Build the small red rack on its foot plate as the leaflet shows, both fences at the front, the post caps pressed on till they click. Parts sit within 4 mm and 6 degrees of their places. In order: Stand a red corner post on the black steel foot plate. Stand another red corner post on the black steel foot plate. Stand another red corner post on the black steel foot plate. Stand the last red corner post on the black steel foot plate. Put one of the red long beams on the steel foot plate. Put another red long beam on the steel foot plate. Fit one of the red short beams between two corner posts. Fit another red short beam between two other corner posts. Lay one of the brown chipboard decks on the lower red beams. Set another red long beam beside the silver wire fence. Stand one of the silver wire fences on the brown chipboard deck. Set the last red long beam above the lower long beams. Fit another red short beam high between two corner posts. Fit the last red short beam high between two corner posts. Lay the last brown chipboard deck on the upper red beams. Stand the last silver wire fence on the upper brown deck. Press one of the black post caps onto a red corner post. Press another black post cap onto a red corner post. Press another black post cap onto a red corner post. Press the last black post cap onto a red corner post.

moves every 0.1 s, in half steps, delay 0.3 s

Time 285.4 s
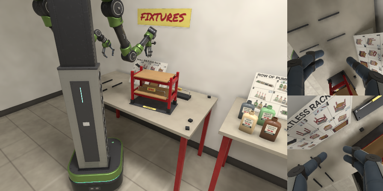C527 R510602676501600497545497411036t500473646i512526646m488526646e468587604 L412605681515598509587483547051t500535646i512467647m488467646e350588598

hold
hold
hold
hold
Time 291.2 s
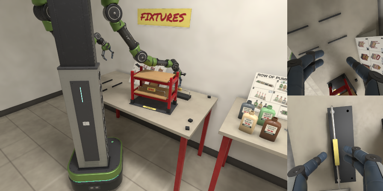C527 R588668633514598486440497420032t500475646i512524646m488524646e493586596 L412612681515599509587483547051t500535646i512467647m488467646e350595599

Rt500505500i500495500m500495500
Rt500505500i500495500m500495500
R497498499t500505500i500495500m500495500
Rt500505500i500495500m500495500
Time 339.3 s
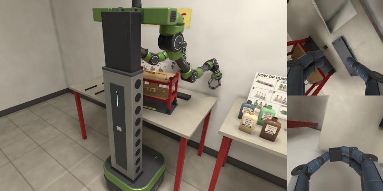C527 R668657612490599506404489525021t500482644i512520646m488520646e593610557 L581629657456589486586546522051t500534645i512466647m488467647e519596619

R541406457516502522500 L482450515506496506500
R524438471 L488468508
hold
hold
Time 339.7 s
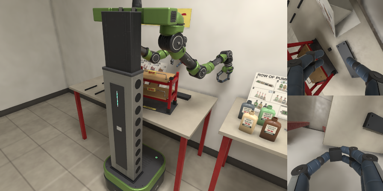C527 R677638603473595517408470524021t500482644i512520646m488520646e605600553 L578618660453587488583548527051t500534645i512466647m488467647e520593620

Rt500524489
hold
hold
B499502498
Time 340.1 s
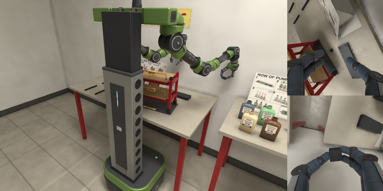C527 R680632601469593520409465524021t500482644i512520646m488520646e608598552 L577615661452587489582549528051t500534645i512466647m488467647e521592621

B496507493
R496496499500500500500 B491514485
R493494498 B486522477
B482530470
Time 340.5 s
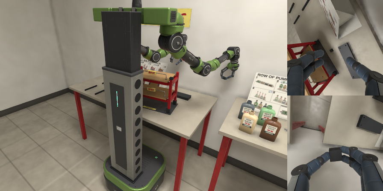C527 R679633599469593520410465525021t500482644i512520646m488520646e607598551 L578616660451587489582549528051t500534645i512466647m488467647e520592620

B479538464
B476544457
B474548451
B471553447
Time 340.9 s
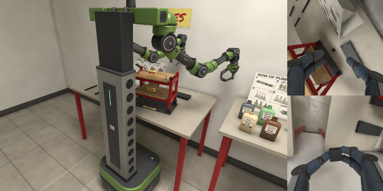C527 R670632583471593523412465532021t500482644i512520646m488520646e594598542 L574615653451587494585549520051t500534645i512466647m488467647e513592618

B469557444
B468559441
B468561439
B467562438
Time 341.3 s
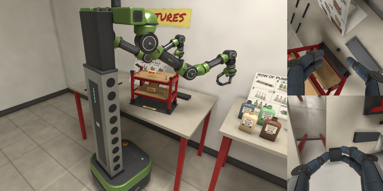C527 R651633558475593527418465546021t500482644i512520646m488520646e569598529 L567616641450587502587550507051t500534645i512466647m488467647e502592617

B467561439
B468559441
L498498501 B470557443
B471554446
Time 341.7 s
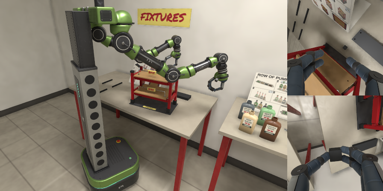C527 R623632531481593531428465560021t500482644i512520646m488520646e538597518 L556615629452587511586549491051t500534645i512466647m488467647e488592617

B473549451
B476543457
B480536463
B483530470
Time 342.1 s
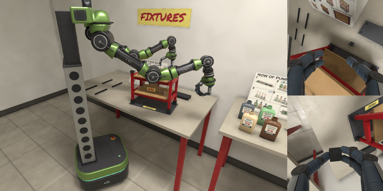C527 R595632513486593534439465571021t500482644i512520646m488520646e509597514 L545615621454587518584549477051t500534645i512466647m488467647e476591619

B487522477
B491515485
B496507493
Rt500523490i500477490m500477490
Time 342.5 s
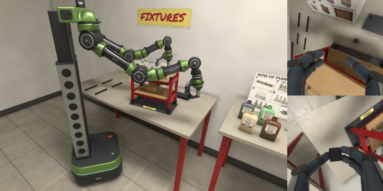C527 R577632505490593535446465577021t500482644i512520646m488520646e492597513 L538615617456587523581549469051t500534645i512466647m488467647e469591622

hold
hold
hold
hold
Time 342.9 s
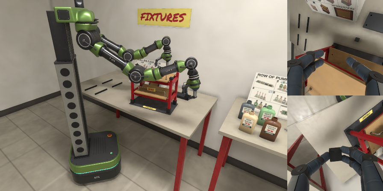C527 R575633503490593535447465577021t500482644i512519646m488519646e490597513 L537615616456587523581549468051t500534645i512466647m488467647e468591622

hold
hold
hold
hold
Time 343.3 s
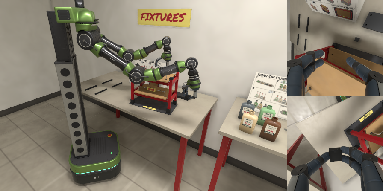C527 R575632504490593535447465577021t500482644i512519646m488519646e489598514 L537615616456587523581549468051t500534645i512466647m488467647e468592622

hold
hold
hold
hold
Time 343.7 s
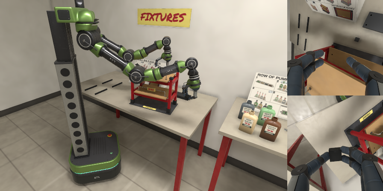C527 R575632503490593535447465577021t500482644i512519646m488519646e489598514 L537615616456587523581549468051t500534645i512466647m488467647e468592622

L499524517487502494500
L505552534475502487500
L507590554460504480500
L507614565451506472500
L504636558449506468500
L501646542455506466500
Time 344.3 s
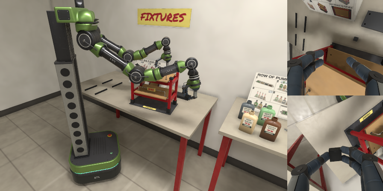C527 R575632503490593535447465577021t500482644i512519646m488519646e489598514 L538620618460590517582544463051t500534645i512466647m488467647e465597627

L499652517466506467500
L499654496477504468500
L497652484485502473500
L496644480493502479500
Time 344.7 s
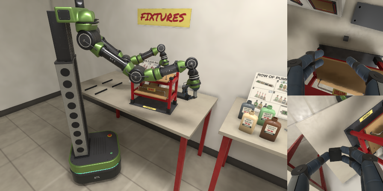C527 R575632504490593535447465577021t500482644i512519646m488519646e489598513 L539642626476597493586518452051t500534645i512466647m488467647e453612638

L496618487497502486500
L496588493
L497550499
hold
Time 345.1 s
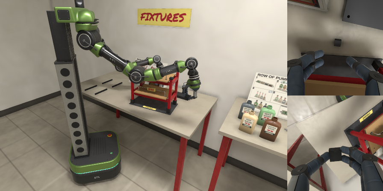C527 R575632503490593535447465577021t500482644i512519646m488519646e489597513 L540666624489598486586502449051t500534645i512466647m488467647e444620638

hold
hold
hold
L499524498499502498500t500496500i500504500m500504500
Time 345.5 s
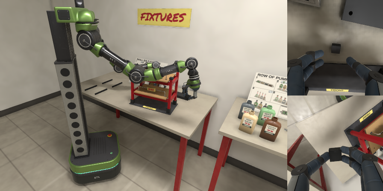C527 R575632503490593535447465577021t500482644i512519646m488519646e490597513 L540675623491599486586501449051t500534645i512466647m488467647e443621638

L499550498499504498500t500495500i500505500m500505500
L499566498i500505500m500505500
L498564501t500495500i500505500m500505500
L498544501t500495500i500505500m500505500
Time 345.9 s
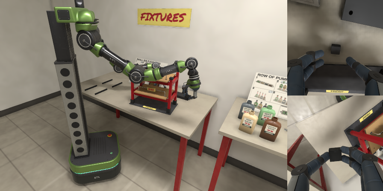C527 R575632503490593535447465577021t500482644i512519646m488519646e490597513 L540678623491599486586500448046t500532645i512469647m488469647e443621638

Lt500495500i500505500m500505500
L498508501t500495500i500505500m500505500
Lt500495500i500505500m500505500
Lt500495500i500505500m500505500
